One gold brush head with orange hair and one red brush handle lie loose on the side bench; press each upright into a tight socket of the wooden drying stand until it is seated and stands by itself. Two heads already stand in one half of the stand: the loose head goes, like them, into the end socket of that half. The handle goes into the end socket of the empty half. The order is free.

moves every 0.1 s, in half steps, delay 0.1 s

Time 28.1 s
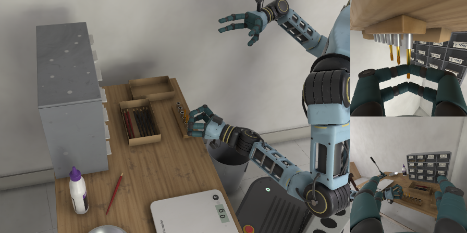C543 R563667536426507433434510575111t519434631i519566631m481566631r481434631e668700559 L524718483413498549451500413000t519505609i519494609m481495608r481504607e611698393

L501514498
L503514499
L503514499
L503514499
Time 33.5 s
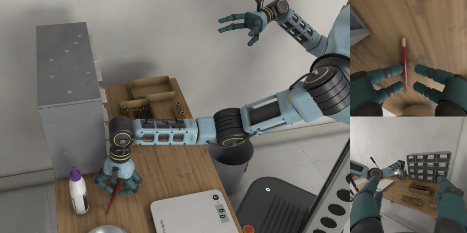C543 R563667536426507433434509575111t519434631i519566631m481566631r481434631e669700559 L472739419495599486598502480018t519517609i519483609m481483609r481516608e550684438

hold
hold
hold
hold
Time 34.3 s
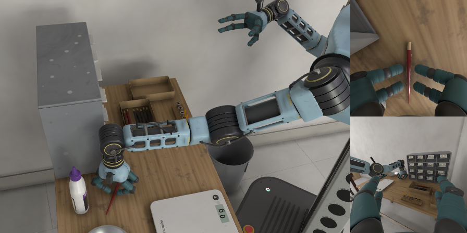C543 R563667536426507433434510575111t519434631i519566631m481566631r481434631e669700559 L471740421501600500598499480018t519517609i519483609m481483609r481516608e546680435

hold
hold
hold
hold
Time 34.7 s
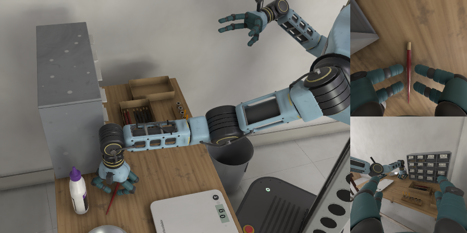C543 R563667536426507433434510575111t519434631i519566631m481566631r481434631e669700559 L471740421501600499598499480018t519517609i519483609m481483609r481516608e546680435

hold
hold
hold
hold
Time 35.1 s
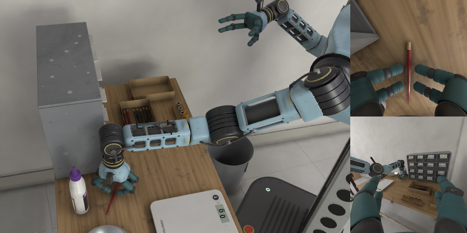C543 R563667536426507433434510575111t519434631i519566631m481566631r481434631e669700559 L471740421501600499598499480018t519517609i519483609m481483609r481516608e546680435

hold
hold
hold
hold
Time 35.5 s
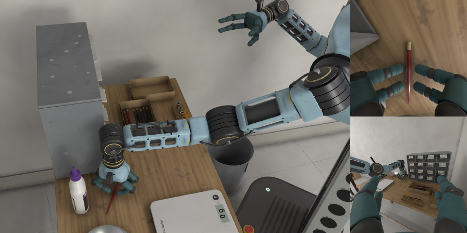C543 R563667536426507433434510575111t519434631i519566631m481566631r481434631e669700559 L471740421501600499598499480018t519517609i519483609m481483609r481516608e546680435

L502498501502500501500
L502496501
L503498499
L503504499
L503508499
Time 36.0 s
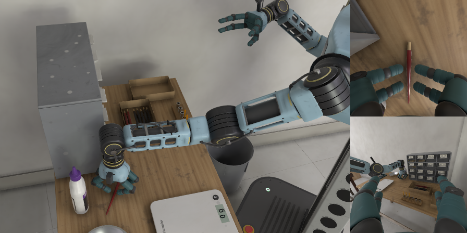C543 R563667536426507433434510575111t519434631i519566631m481566631r481434631e669700559 L471739421500600500598500480018t519517609i519483609m481483609r481516608e546680435

L503510499
L503512499
L502512501
L502508501
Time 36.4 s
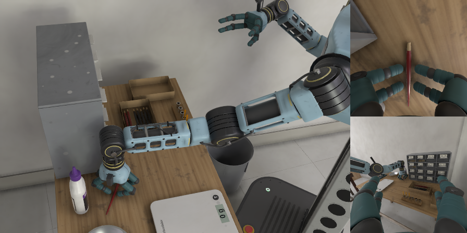C543 R563667536426507433434510575111t519434631i519566631m481566631r481434631e669700559 L471741421500600500598500480018t519517609i519483609m481483609r481516608e546680434

L503498499r500501501
Lt500500501i500499501
Lm500499501
hold
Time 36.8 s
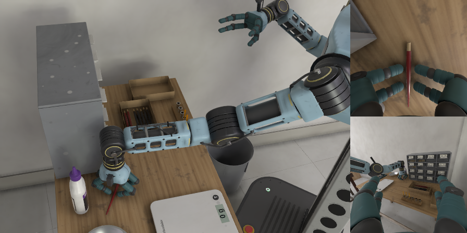C543 R563667536426507433434510575111t519434631i519566631m481566631r481434631e668701559 L471741421500600500598500480018t519517609i519483609m481483608r481517609e546680434

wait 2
L502500501t500495500i500505500m500505500r500495500
hold
Lt500495500i500505500r500495500
Lt500495500i500505500m500505500r500495500
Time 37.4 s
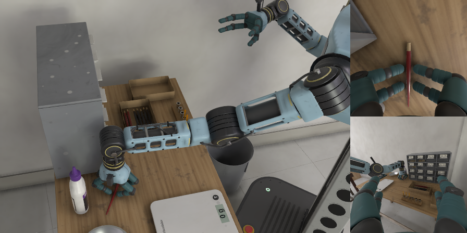C543 R563667536426507433434510575111t519434631i519566631m481566631r481434631e669700559 L471741421500600500598500480012t519514609i519486609m481486609r481514609e546680434

Lt500495500i500505500m500505500r500495500
Lt500495500i500505500m500505500r500495500
Lt500501500i500500501m500505500r500495500
L503502499t500499500i500501500m500501500r500499500
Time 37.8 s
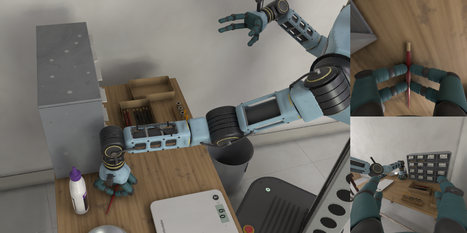C543 R563667536426507433434510575111t519434631i519566631m481566631r481434631e669700559 L471741421500600500598500480002t519509609i519490609m481491609r481509609e546680434

Lt500497497i500505496m500503497r500497497
L503502499i500505497
Lt500497498
Li500504498
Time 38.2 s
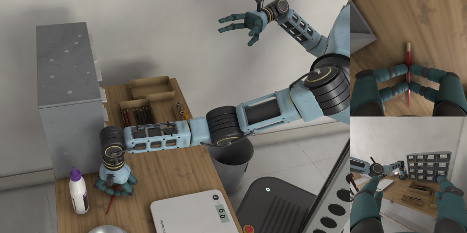C543 R563667536426507433434510575111t519434631i519566631m481566631r481434631e669700559 L471742421500600500598500480001t519508608i519491609m481492608r481507608e546680434

Lm500502499r500498499
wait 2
L503492499
L502484501
L502478501
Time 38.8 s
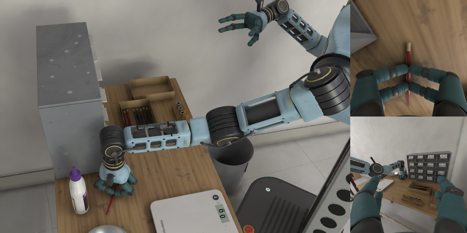C543 R563667536426507433434510575111t519434631i519566631m481566631r481434631e669700559 L471741421500600500598500480000t519507608i519492608m481492608r481507608e546680434

L504474500497500501500
L523478498488496500500i500504497m500503498r500497498
L545482500478494498500t500497498m500504497r500496497
L563482520460500496500i500505496
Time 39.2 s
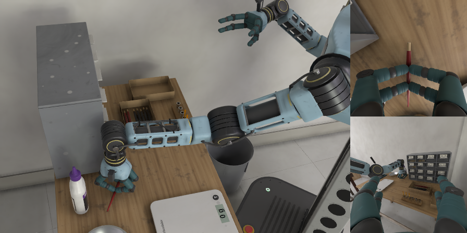C543 R562667536426507433434510575111t519434631i519566631m481566631r481434631e669700559 L473737421500600496598499481000t519507608i519492608m481493608r481507608e547681436

L569476545446508497500t500496498m500505497r500495497
L559468572438516501500t500496497i500506495m500505496r500495496
L544460589439522507500i500507495m500506496r500494496
L526456599442526513500m500507495r500494495
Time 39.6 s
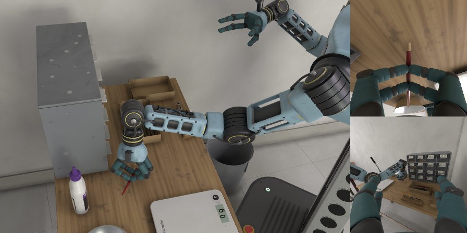C543 R563667536426507433434510575111t519434631i519566631m481566631r481434631e669700559 L483733428499594466597493477000t519507608i519492608m481493608r481507608e558690445

L516454604447528521500t500495496i500508494r500493495
L510454605451530526500
L509452607456534529500i500509493m500508494r500492494
L510454610459536531500
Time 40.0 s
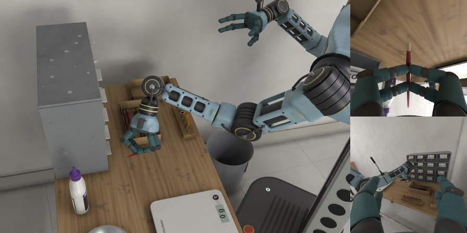C543 R563667536426507433434510575111t519434631i519566631m481566631r481434631e668700559 L486724446480577440593496463000t519507608i519492608m481493608r481507608e567693453

L512458609461538532500t500494495i500510492m500509493r500491493
L517462609464538534500
L524468609467540534500t500493495i500511491m500510492r500490492e528512501
L532472607470542533500e519514488
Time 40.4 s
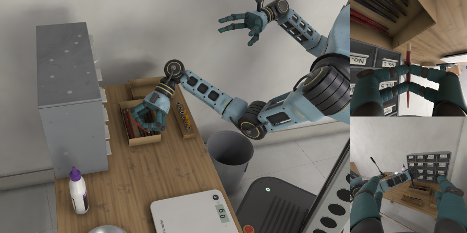C543 R563667536426507433434510575111t519434631i519566631m481566631r481434631e669700559 L487716465451555432582502443000t519507608i519493608m481493608r481506608e575695457

L541480605471542531500t500493494i500512490m500511491r500489491e515516483
L549486603472542530500e518516486
L557488601472542530500t500492494i500513489m500512490r500488490e519514488
L565488599475542529500e516510489
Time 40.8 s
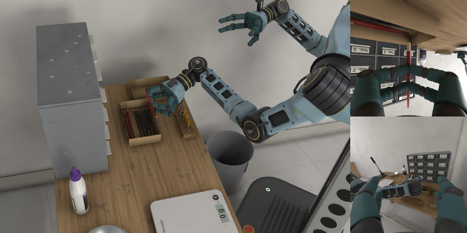C543 R563667536426507433434510575111t519434631i519566631m481566631r481434631e669701559 L494712485426531440564504423000t519507608i519493608m481493608r481506608e578698455

L572490597477542530500t500491493i500514488m500513489r500487489e509508489
L577494595481540531500e509506494
L577500588482540529500t500491492i500515487m500514488r500486488e506504499
L565512573485534524500e503500499
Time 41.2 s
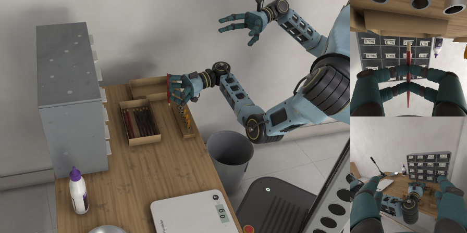C543 R563667536426507433434510575111t519434631i519566631m481566631r481434631e669701559 L507710503410508458542503409000t519507608i519493608m481493608r481506608e581699454

L548524551488528519500t500490491i500515485m500515486r500485486e503500499
L527522529494518510500
hold
Lt500489491i500516484m500516485r500484485
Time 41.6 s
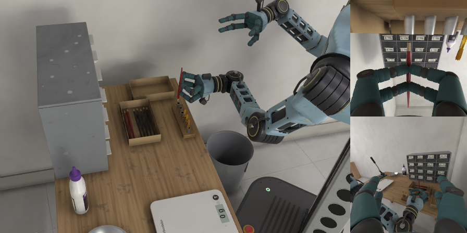C543 R563667537426507433434510575111t519434631i519566631m481566631r481434631e668701559 L515713512404496473527500404000t519507608i519493608m481493608r481506608e582699454

hold
Lt500488490i500517483m500517484r500483484
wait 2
L502506497
L503510495e493498500
L503510495
